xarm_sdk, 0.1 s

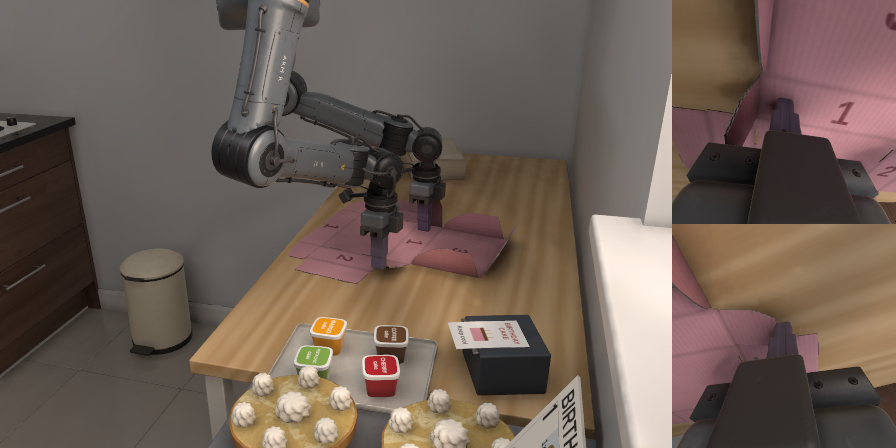R 202 -101 36, -3 -4 -100, -60 -80 5, 0. L 368 116 14, 0 1 -100, -60 -80 -1, 0. Base. Camera -83 -1285 648, 15 91 -39, 99 -17 -2
right.set_servo_cartesian([201.6, -100.6, 36.2, 177.2, -0.1, -36.8])
right.set_gripper_position(0)
left.set_servo_cartesian([368.5, 116.5, 13.8, -179.5, 0.0, -37.1])
left.set_gripper_position(0)
base.move(0.0, 0.0, 0.0)

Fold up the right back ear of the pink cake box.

right.set_servo_cartesian([205.0, -96.8, 45.4, 178.0, 0.0, -36.8])
left.set_servo_cartesian([366.0, 115.6, 6.9, -179.8, 0.1, -37.0])
base.move(-0.2, 0.0, 0.0)
